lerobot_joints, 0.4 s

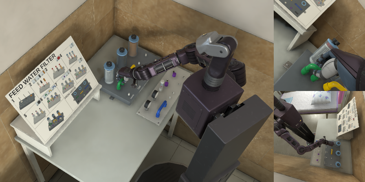R joints 61 19 -103 79 6 -42 85, 556 36 82, 21 10 -97, 90 37 23, 10, tips 13 26 104, 21 49 105, 6 50 105, -9 35 47, -18 36 43. Torso joints 782. Base. Camera -347 673 1475, 46 -39 -80, -57 -82 7
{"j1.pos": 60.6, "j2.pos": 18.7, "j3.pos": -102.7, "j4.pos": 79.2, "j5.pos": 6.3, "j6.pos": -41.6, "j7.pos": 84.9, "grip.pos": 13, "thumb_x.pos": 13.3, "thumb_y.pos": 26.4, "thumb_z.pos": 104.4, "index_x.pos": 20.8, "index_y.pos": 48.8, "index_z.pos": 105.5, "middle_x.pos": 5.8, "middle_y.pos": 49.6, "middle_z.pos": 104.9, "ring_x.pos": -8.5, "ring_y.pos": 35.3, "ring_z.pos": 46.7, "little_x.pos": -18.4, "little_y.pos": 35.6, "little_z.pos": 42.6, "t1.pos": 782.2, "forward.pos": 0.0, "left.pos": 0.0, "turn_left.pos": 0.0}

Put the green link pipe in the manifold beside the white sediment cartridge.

{"j1.pos": 60.6, "j2.pos": 18.6, "j3.pos": -102.7, "j4.pos": 78.9, "j5.pos": 6.2, "j6.pos": -41.5, "j7.pos": 84.9, "grip.pos": 27, "thumb_x.pos": 13.2, "thumb_y.pos": 18.5, "thumb_z.pos": 104.5, "index_x.pos": 20.9, "index_y.pos": 58.0, "index_z.pos": 105.8, "middle_x.pos": 6.0, "middle_y.pos": 58.1, "middle_z.pos": 105.3, "ring_x.pos": -8.7, "ring_y.pos": 35.0, "ring_z.pos": 46.9, "little_x.pos": -18.0, "little_y.pos": 35.1, "little_z.pos": 43.0, "t1.pos": 782.1, "forward.pos": 0.0, "left.pos": -0.1, "turn_left.pos": 0.0}
